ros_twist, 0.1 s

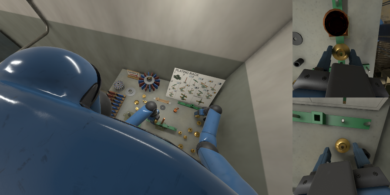R 601 -194 887, 18 10 -98, 50 -87 0, 61. L 309 106 947, 0 -21 -98, -100 0 0, 47. Base. Camera 84 37 1752, 39 27 -88, 56 -83 0

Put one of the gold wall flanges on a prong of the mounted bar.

right_twist: {linear: {x: 0.006, y: -0.003, z: -0.024}, angular: {x: 0.00, y: 0.00, z: 0.00}}
right_gripper: {position: 0.061}
left_twist: {linear: {x: 0.001, y: 0.001, z: -0.014}, angular: {x: -0.03, y: -0.02, z: 0.00}}
left_gripper: {position: 0.037}
cmd_vel: {linear: {x: 0.000, y: 0.000}, angular: {z: 0.00}}
